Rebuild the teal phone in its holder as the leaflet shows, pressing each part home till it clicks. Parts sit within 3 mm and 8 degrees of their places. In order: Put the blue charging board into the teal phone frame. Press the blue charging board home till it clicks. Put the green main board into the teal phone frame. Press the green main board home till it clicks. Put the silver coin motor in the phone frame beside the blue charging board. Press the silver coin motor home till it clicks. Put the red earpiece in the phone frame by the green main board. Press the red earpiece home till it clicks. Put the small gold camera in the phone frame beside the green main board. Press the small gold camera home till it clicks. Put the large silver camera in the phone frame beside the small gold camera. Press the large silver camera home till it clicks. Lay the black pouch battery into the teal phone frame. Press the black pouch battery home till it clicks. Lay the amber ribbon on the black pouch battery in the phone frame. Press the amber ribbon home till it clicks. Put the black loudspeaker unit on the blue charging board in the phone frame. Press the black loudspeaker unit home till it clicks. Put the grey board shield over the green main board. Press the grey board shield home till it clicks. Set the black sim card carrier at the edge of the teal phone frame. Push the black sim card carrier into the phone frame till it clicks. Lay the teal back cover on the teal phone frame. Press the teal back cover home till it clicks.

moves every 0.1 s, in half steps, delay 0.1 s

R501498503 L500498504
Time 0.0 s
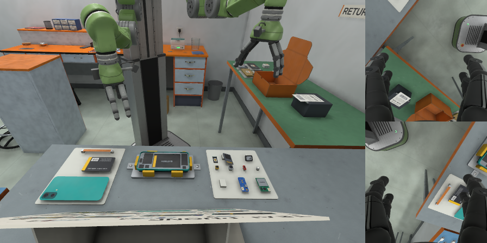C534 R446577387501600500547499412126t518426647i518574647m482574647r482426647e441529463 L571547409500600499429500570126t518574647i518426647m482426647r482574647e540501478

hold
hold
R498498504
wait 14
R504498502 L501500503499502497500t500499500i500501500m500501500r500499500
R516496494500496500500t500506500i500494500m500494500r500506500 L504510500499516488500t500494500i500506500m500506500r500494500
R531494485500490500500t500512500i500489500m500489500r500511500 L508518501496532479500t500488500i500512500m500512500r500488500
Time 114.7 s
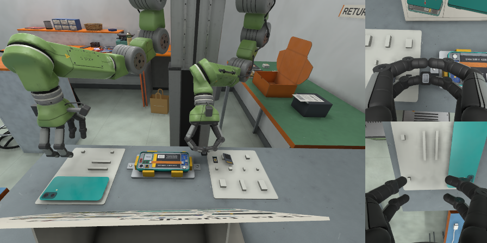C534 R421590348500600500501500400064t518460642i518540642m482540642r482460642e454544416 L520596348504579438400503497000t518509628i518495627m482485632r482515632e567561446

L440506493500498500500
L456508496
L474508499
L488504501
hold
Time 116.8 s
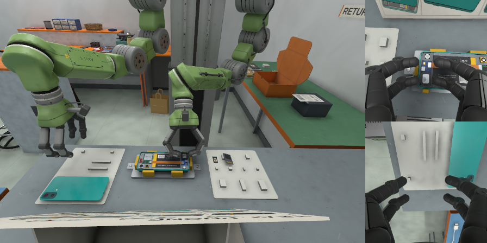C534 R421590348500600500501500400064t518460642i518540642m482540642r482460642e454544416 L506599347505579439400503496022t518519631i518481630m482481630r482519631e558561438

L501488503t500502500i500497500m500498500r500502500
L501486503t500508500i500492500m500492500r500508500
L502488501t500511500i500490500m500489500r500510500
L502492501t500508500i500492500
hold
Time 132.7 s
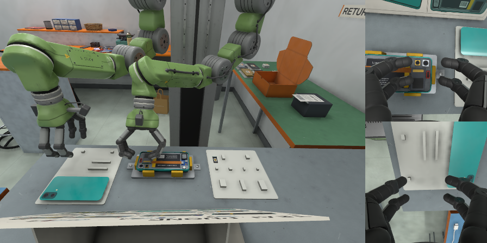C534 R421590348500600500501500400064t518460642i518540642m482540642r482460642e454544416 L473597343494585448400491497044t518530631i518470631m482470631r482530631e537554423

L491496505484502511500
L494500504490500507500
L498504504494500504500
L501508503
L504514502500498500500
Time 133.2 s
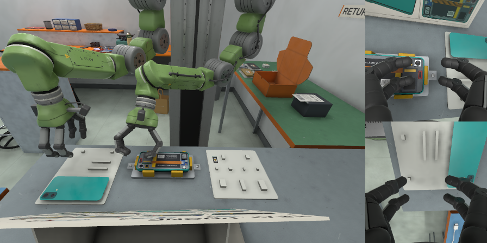C534 R421590348500600500501500400064t518460642i518540642m482540642r482460642e454544416 L470597343487578438402483499044t518530631i518470631m482470631r482530631e540558427

L506518501500496500500
L509524500500494500500
L512532499500492500500
L512540499502490501500m500497503
L511546500502490501500m500495506
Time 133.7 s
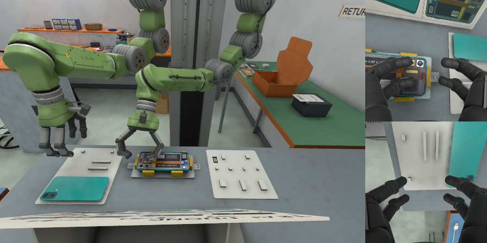C534 R421589348500600500501500400064t518460642i518540642m482540642r482460642e454544416 L471599343489577437402483496044t518530631i518470631m482474626r482530631e540559427

L510548502502492501500m500493508
L509548504m500491511
L507548505502496501500m500488512
Lm500486513
Lm500484514
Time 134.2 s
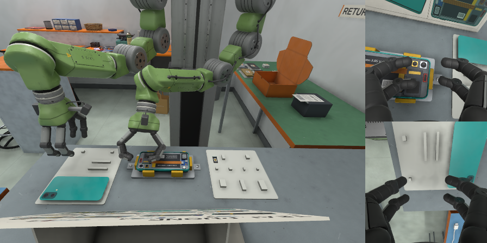C534 R422589349500600500501500400064t518460642i518540642m482540642r482460642e454544415 L472600342493578437402483491044t518530631i518470631m482477623r482530631e539558426

Lm500482515
L505544504499500502500
L499520506499508502500
L492496508499516502500m500483512
L496486505498512504500m500484509
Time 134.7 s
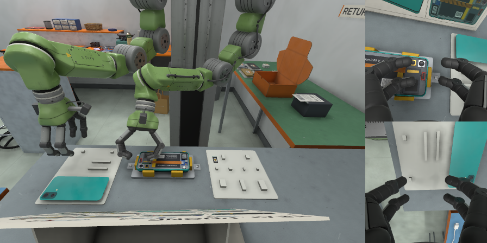C534 R421590349500600500501500400064t518460642i518540642m482540642r482460642e454545416 L471599343490578439401484495044t518530631i518470631m482472631r482530631e539558426

L504480502t500496500i500503500m500499503r500497500
L525486502500502500500t500490500i500509500m500508496r500491500
L549490504505502498500t500487500i500512500m500511494r500488500
L569500507512500497500t500491500i500505500m500508495r500495500
L583500504516500494500t500501500i500505500m500506498r500495500e535494505
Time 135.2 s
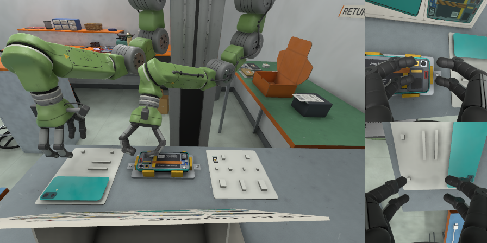C534 R421590348500600500501500400064t518460642i518540642m482540642r482460642e454544416 L475596344488580441401484499028t518521631i518478631m482472633r482523631e543558428

L591502503517500492500t500502500m500506499r500497500e536494507
L593504502517500492500t500501500m500505500
L592506504517502492500t500497500m500505500
L592502504515502491500t500500499i500503499m500502499r500497499
L592504504515500491500t500498499i500505498m500504498r500495498
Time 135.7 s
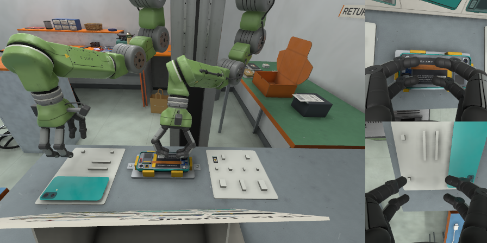C534 R421590348500600500501500400064t518460642i518540642m482540642r482460642e454544416 L499597345492588454400490498021t518519631i518482631m482481631r482518631e554558431

L592504504517500492500t500500499i500501500m500501500r500499500
L592504504517500492500t500498499i500503499m500504499r500497499
L589506502517500492500t500499501i500498501m500500501r500503501
L575514503514500493500
L557520504509500495500i500497501
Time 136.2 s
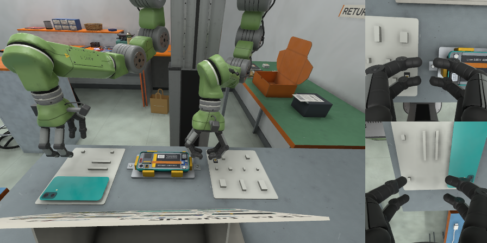C534 R421590348500600500501500400064t518460642i518540642m482540642r482460642e454544416 L524598346498595468400497498016t518517630i518486630m482484630r482514630e560557432

L536518503
L519512502502500496500
L510506502
hold
hold
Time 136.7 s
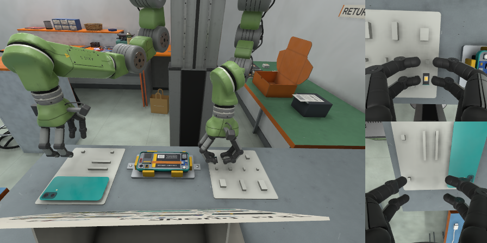C534 R421590348500600500501500400064t518460642i518540642m482540642r482460642e454544416 L533602346501596472400500499018t518517631i518483631m482483631r482517631e562557433

hold
hold
L499512502
L498524504500502500500
L498526504
L501522503499502502500
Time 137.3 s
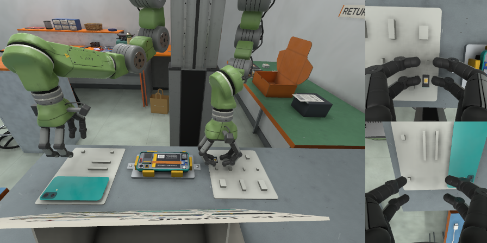C534 R421590348500600500501500400064t518460642i518540642m482540642r482460642e454544416 L533606346501596472400501499018t518517631i518483631m482483631r482517631e562558434

L501518503
L502512501
hold
hold
Lt500496500i500503500m500502500r500498500
Lt500494500i500505500m500505500r500495500
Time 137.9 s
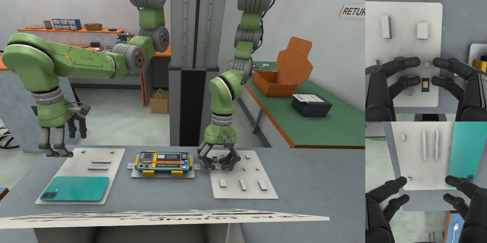C534 R421590348500600500501500400064t518460642i518540642m482540642r482460642e454544416 L533609346500596472400500500018t518517631i518483631m482483630r482517630e563559434

Li500505500
Lt500496500i500505500m500505501r500495501
Lt500497500i500505500m500504501r500495501
Lt500497500i500505500m500500501r500500501
Lt500496500i500505500m500500499r500500499
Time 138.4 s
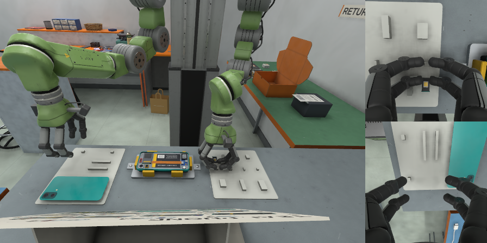C534 R421590348500600500501500400064t518460642i518540642m482540642r482460642e454544416 L533609346500596472400500500004t518510631i518490631m482488631r482513631e563559434

Lt500496500i500505500m500500499
Lt500496500
L503494503t500500499i500503498m500504499r500496499
L503488503t500500498i500503497m500504499r500496499
L502480501t500499498i500504497m500505499r500495499
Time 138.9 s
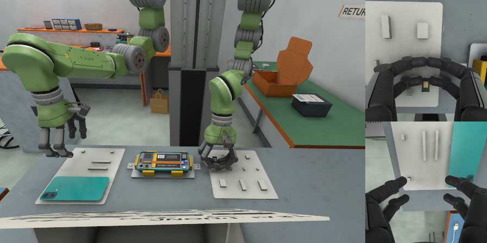C534 R421590348500600500501500400064t518460642i518540642m482540642r482460642e454544416 L533609347500596473400500500000t518507632i518494632m482488630r482513630e563559434

L500474500m500505498
L500472500r500495498
L501476503
L501484503
hold
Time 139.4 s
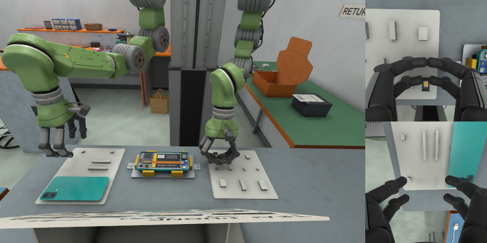C534 R421590348500600500501500400064t518460642i518540642m482540642r482460642e454544416 L533603346500596472400500500000t518507630i518495630m482488631r482513631e563557434

hold
hold
L512502503
L523504508
L532506512
L535508511498498499500
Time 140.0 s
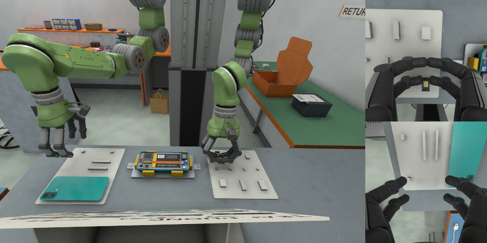C534 R421590348500600500501500400064t518460642i518540642m482540642r482460642e454544416 L535603347500596472400500500000t518507630i518495630m482488631r482513631e563557435

L525510509
L515510506
L507508503
L502508501
hold
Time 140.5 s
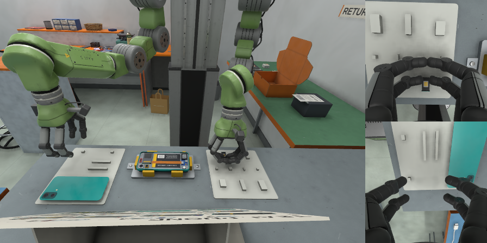C534 R421590348500600500501500400064t518460642i518540642m482540642r482460642e454544416 L540605349500596472400500499000t518507630i518495630m482488631r482513631e565559438

L501502503i500502499
L501502503
L501502503t500499499
Lt500501499i500499499m500503498r500497498
Lt500506500i500493500m500498499r500501499
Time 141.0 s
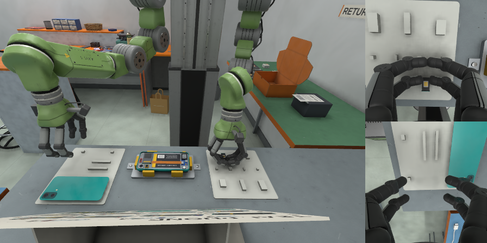C534 R421590348500600500501500400064t518460642i518540642m482540642r482460642e454544416 L540607349501596472400500499000t518507630i518495630m482488631r482513631e565559438

Lt500509501i500489500m500496499r500504499
Lt500507501m500495500
Lt500504500
hold
hold
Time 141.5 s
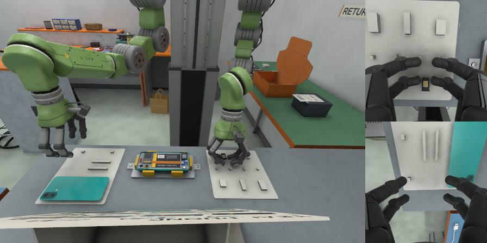C534 R421590348500600500501500400064t518460642i518540642m482540642r482460642e454544416 L540607349501596472400500499016t518516631i518484630m482484631r482516631e565559438

hold
L502492501
L501486503
L501488503
hold
hold
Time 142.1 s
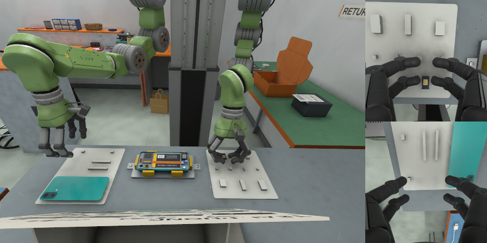C534 R421590348500600500501500400064t518460642i518540642m482540642r482460642e454544416 L540605349500596471400500499018t518517631i518483630m482483631r482517631e565558438

hold
hold
L502496521511500500500t500502500i500498500m500499500r500502500
L503494538523500502500
L502494551530500500500t500501500m500499500
L502494555533500499500
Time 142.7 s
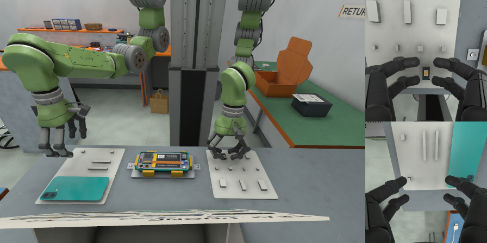C534 R421590348500600500501500400064t518460642i518540642m482540642r482460642e454544416 L540604354500598482400500499021t518519630i518482630m482482631r482518631e565557438

L500496544528500501500
L501496527517500501500
L501498513509500500500
hold
hold
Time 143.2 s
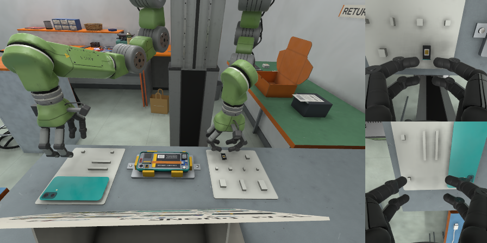C534 R421590348500600500501500400064t518460642i518540642m482540642r482460642e454544416 L540604363500600500400500499021t518518631i518482630m482482631r482518631e564553435

hold
L501508503
L501518503
L501520503
L501516503
L501512503
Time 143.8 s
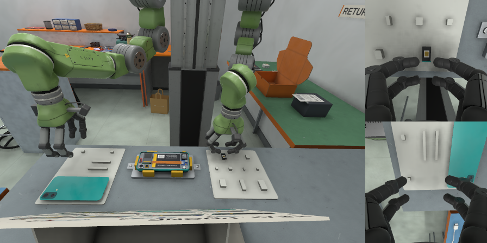C534 R421590348500600500501500400064t518460642i518540642m482540642r482460642e454544416 L540607363500600500400500499021t518518631i518482630m482482631r482518631e564554436

L501508503
hold
hold
Lt500497500i500503500m500503500r500497500
Lt500494500i500505500m500505500r500495500
Lm500505500r500495500
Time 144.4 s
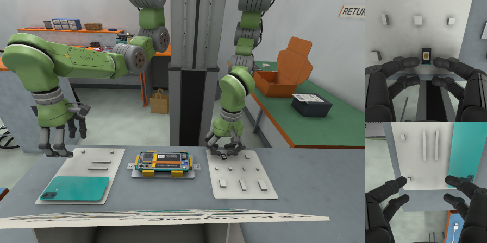C534 R421590348500600500501500400064t518460642i518540642m482540642r482460642e454544416 L540609363500600500400500499018t518517631i518483630m482483631r482517631e565555436

Lt500496500i500505500m500505500r500495500
Lt500497500i500505500m500505500r500495500
Lt500497500i500505500m500505500r500495500
Lt500502500i500500499m500505500r500495500
Li500500499m500505500r500495500
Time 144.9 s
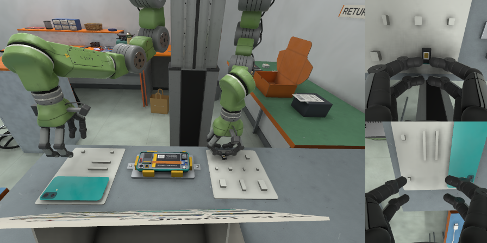C534 R421590348500600500501500400064t518460642i518540642m482540642r482460642e454544416 L540608363500600500400500499009t518512631i518487631m482491631r482510631e565555436

Lt500499499i500502499m500501499r500499499
Lt500496498i500505498m500503497r500498497
Lt500494497i500508497m500505496r500495496
Lt500499500i500501500m500501500r500500501
Lt500497499i500504498m500503499r500498500
Lt500496498i500505497m500504498r500496498
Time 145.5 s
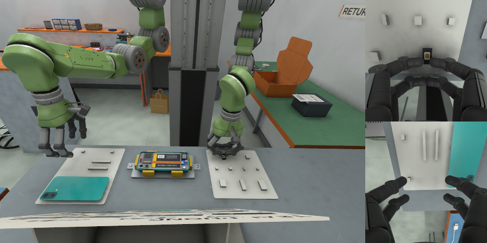C534 R421590348500600500501500400064t518460642i518540642m482540642r482460642e454544416 L540609363500600500400500499008t518512631i518488631m482494630r482507629e565555436

hold
L502494501
L502486501
L501478503500498500500
L501474503
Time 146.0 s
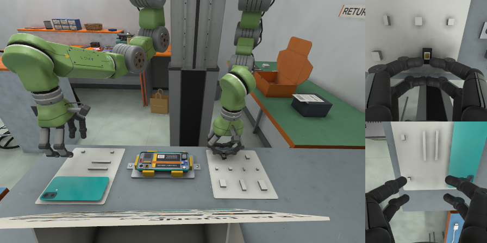C534 R421590348500600500501500400064t518460642i518540642m482540642r482460642e454544416 L540607363500600500400500499008t518512631i518488631m482494630r482507629e565555436

L501482503
hold
hold
L502498501
L499498502
L488494508
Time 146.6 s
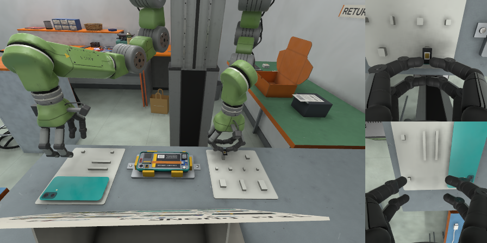C534 R421590348500600500501500400064t518460642i518540642m482540642r482460642e454544416 L540604363500600500400500499008t518512631i518488631m482494630r482507629e564553435

L473490512
L455490513
L441492511
L430496510
L421498511
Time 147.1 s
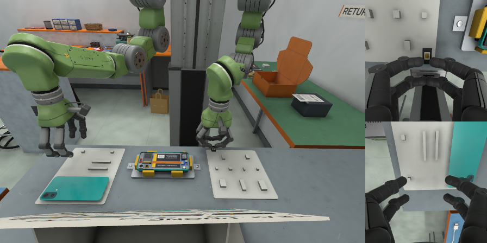C534 R421590348500600500501500400064t518460642i518540642m482540642r482460642e454544416 L529602365501600500400501499008t518512631i518488631m482494630r482507629e562553434

L416498511
L416498511
L426502509501500503500
L437504505
L452510500
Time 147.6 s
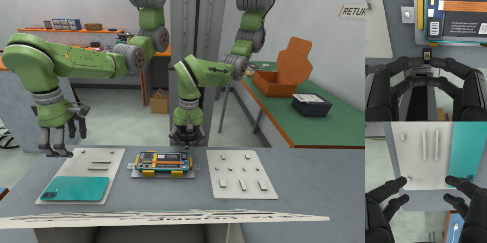C534 R421590348500600500501500400064t518460642i518540642m482540642r482460642e454544416 L507602368501600501400501499008t518512631i518488631m482494630r482507629e554553428

L469514497
L485510495
L495504496
hold
hold
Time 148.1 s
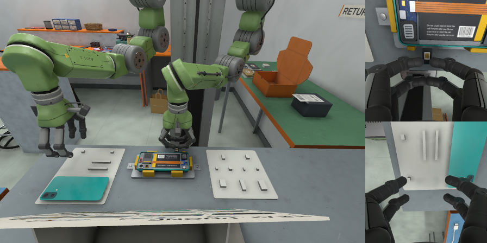C534 R421590348500600500501500400064t518460642i518540642m482540642r482460642e454544416 L500605366500600501400500499008t518512631i518488631m482494630r482507629e549553425

hold
L503498499
L502498496
L502500496
L502500496
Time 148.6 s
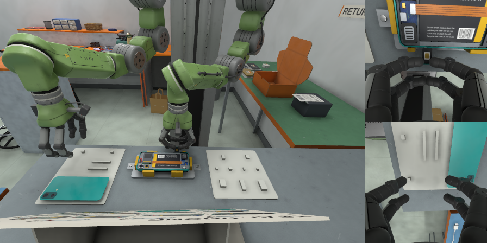C534 R421590348500600500501500400064t518460642i518540642m482540642r482460642e454544416 L500605366500600501400500499008t518512631i518488631m482494630r482507629e549553424

L502498496
hold
L502498501
L502498501
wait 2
L502498496
L502498495
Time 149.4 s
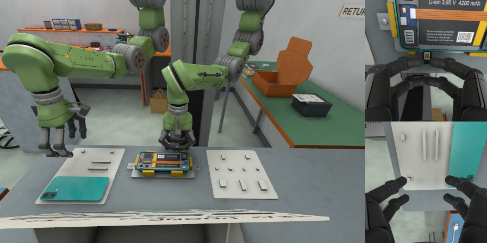C534 R421590348500600500501500400064t518460642i518540642m482540642r482460642e454544416 L500605365500600501400500499008t518512631i518488631m482494630r482507629e549553424

L502498495
L502498496t500497499i500504498m500503499r500497499
Lt500499499i500501499m500501499r500499499
Lt500501500i500499500m500499500r500501500
Lt500502500i500498500m500499500r500501500
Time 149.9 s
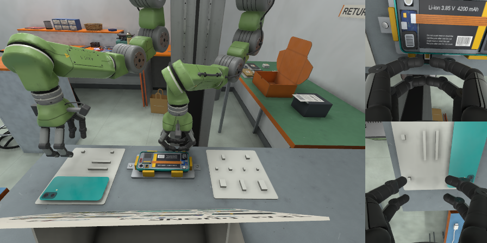C534 R421590348500600500501500400064t518460642i518540642m482540642r482460642e454544416 L500605363500600501400500498007t518512631i518489630m482494630r482507630e548552423

Lt500503500i500497501m500498500r500502500
Lt500503500i500496501m500497500r500503500
Lt500505500i500493501m500494500r500506500
Lt500503499i500493501m500493500r500506500
Lt500500499i500493502r500505501
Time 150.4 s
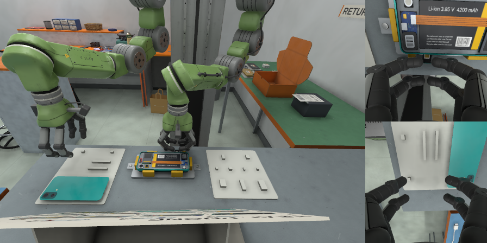C534 R421590348500600500501500400064t518460642i518540642m482540642r482460642e454544416 L500605363500600500400500499014t518516631i518486630m482490630r482511630e548552423

Lt500499500i500494502m500496501
L503500503i500494502
L503500508t500499500i500494502r500501500
L504500515t500501500i500491502m500498500r500503500
L504500521i500493502m500498500
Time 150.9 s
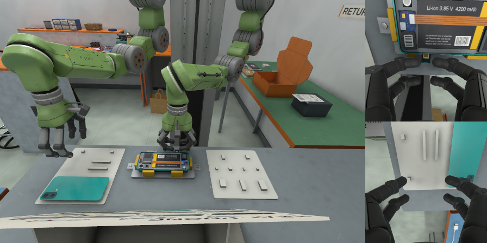C534 R421590348500600500501500400064t518460642i518540642m482540642r482460642e454544416 L500605364500600500400500499017t518516631i518483630m482484631r482515631e548553423

L504500521i500500501
L502498514t500501500i500504499
Li500505499
hold
hold
